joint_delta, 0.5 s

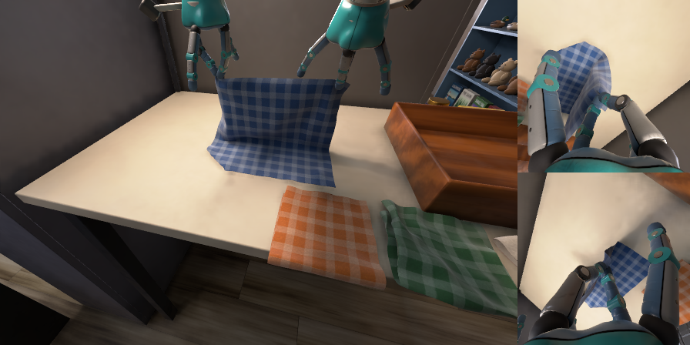R joints 117 13 -130 70 -60 40 78, 580 -28 166, 37 0 -93, -91 20 -36, 0, tips 0 -5 124, 76 0 122, 0 3 127, -76 0 122. L joints 107 40 -124 73 -55 54 116, 578 218 169, 11 -1 -99, 19 98 1, 0, tips 0 0 122, 75 0 122, 0 -8 126, -83 0 119. Torso joints 527. Base. Head 14 40. Camera 159 21 280, 74 19 -65, 25 -97 0

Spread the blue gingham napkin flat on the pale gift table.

R453479501436498505473500t500517490i500500500m500472483r500500500 L459470509432504503471500t500487491i501500500m500527482r499500499 B500500500 E500499
